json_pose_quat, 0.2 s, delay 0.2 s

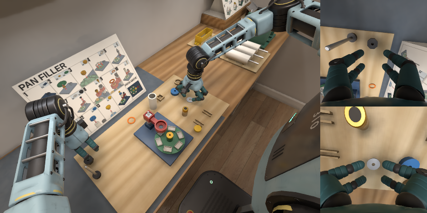R 442 -190 30, 0 0 -100, 99 14 0, 31, tips 19 -24 109, 19 23 109, -19 23 109, -19 -23 109. L 560 283 86, -2 0 -100, 100 9 -2, 41, tips 18 29 131, 19 -29 131, -19 -29 131, -19 29 131. Base. Camera 204 262 608, 43 -43 -79, -74 -67 -3
{"right": {"position": [0.442, -0.190, 0.030], "rotation": [0.001, -0.657, -0.754, -0.001], "gripper": 0.031, "thumb": [0.019, -0.024, 0.109], "index": [0.019, 0.023, 0.109], "middle": [-0.019, 0.023, 0.109], "ring": [-0.019, -0.023, 0.109]}, "left": {"position": [0.560, 0.283, 0.086], "rotation": [0.006, -0.674, -0.739, 0.006], "gripper": 0.041, "thumb": [0.018, 0.029, 0.131], "index": [0.019, -0.029, 0.131], "middle": [-0.019, -0.029, 0.131], "ring": [-0.019, 0.029, 0.131]}, "base": [0.000, 0.000, 0.000]}

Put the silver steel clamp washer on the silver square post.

{"right": {"gripper": 0.032, "index": [0.019, 0.024, 0.109]}, "left": {"position": [0.561, 0.286, 0.055], "rotation": [0.002, -0.557, -0.831, 0.002], "index": [0.019, -0.029, 0.130], "middle": [-0.019, -0.029, 0.130], "ring": [-0.019, 0.028, 0.131]}}
